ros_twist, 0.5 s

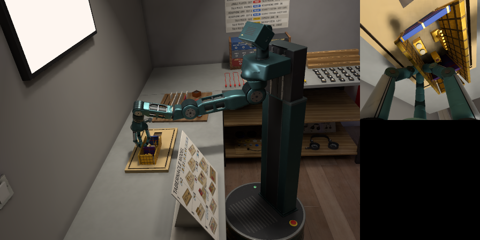R 658 -245 74, 9 18 -98, 2 98 18, 6, tips 0 -10 150, 13 7 152, -7 4 150. Base. Camera 957 1171 992, -31 -82 -48, -90 41 -11

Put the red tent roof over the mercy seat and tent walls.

twist: {linear: {x: 0.000, y: 0.000, z: 0.000}, angular: {x: 0.00, y: 0.00, z: 0.00}}
gripper: {position: 0.023}
thumb: {thumb_x: 0.000, thumb_y: -0.007, thumb_z: 0.002}
index: {index_x: 0.011, index_y: 0.007, index_z: 0.004}
middle: {middle_x: -0.010, middle_y: 0.005, middle_z: 0.003}
cmd_vel: {linear: {x: 0.000, y: 0.000}, angular: {z: 0.000}}
